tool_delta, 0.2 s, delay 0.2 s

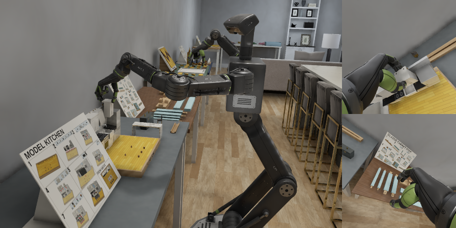R 179 280 2185, -1 100 1, -94 -1 33, 67, tips 15 5 125, 24 88 126, 6 88 125, -10 40 66, -22 39 59. L -289 380 1521, -5 100 0, 99 5 -16, 36, tips 15 -20 124, 24 -71 125, 6 -71 125, -10 -43 56, -22 -42 51. Base. Camera 598, 1 28 96, 100 -4 0

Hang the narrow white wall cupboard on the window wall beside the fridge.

R500500500500500500501t500500500r500500500l500500500 L501500503500500500485t502478495i499512497m500510497r500500500l500500500 B500500500
